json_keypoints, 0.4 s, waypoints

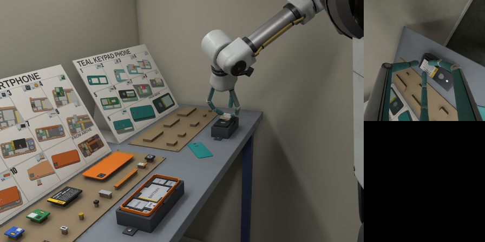R 247 -735 69, -7 -57 -82, 30 77 -57, 32, tips 0 -24 200, 18 9 202, -19 11 202. Base. Camera 204 380 431, 17 -93 -33, -99 -17 -4
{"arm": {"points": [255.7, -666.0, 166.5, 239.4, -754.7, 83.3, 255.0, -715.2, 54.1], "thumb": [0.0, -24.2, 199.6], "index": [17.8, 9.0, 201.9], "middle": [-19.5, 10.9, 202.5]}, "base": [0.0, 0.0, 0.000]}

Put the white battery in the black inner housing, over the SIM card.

{"arm": {"points": [253.1, -668.2, 162.5, 239.5, -750.5, 74.4, 250.8, -722.9, 54.2], "thumb": [0.0, -24.5, 199.7], "index": [11.2, 8.2, 200.2], "middle": [-13.6, 10.1, 201.2]}, "base": [-0.2, 0.1, 0.000]}
